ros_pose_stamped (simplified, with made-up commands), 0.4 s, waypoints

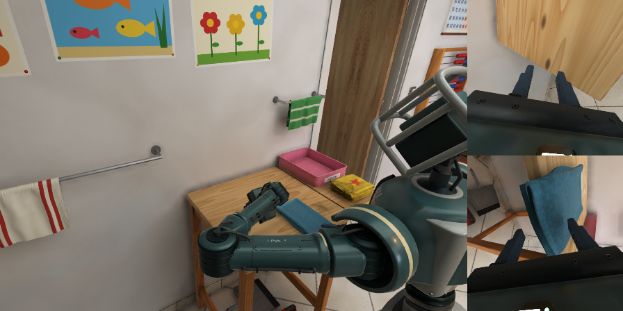R 334 -94 -1, 89 -3 -46, 46 -1 89, 76. L 473 208 150, 64 -1 -77, -77 2 -64, 40. Base. Camera -149 696 762, 75 -50 -43, -55 -84 1
right_pose: {position: {x: 0.3335, y: -0.0936, z: -0.0011}, orientation: {x: 0.611, y: 0.595, z: 0.361, w: 0.377}}
right_gripper: {position: 0.0761}
left_pose: {position: {x: 0.4731, y: 0.2077, z: 0.1499}, orientation: {x: -0.657, y: 0.674, z: -0.242, w: 0.237}}
left_gripper: {position: 0.0401}
base: {forward: 0.0000, left: 0.0000, turn_left: 0.000}

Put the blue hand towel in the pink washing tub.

right_pose: {position: {x: 0.3469, y: -0.0951, z: -0.0031}, orientation: {x: 0.604, y: 0.587, z: 0.373, w: 0.389}}
left_pose: {position: {x: 0.4728, y: 0.2069, z: 0.1502}, orientation: {x: -0.658, y: 0.673, z: -0.241, w: 0.236}}
base: {forward: 0.0002, left: 0.0006, turn_left: 0.000}
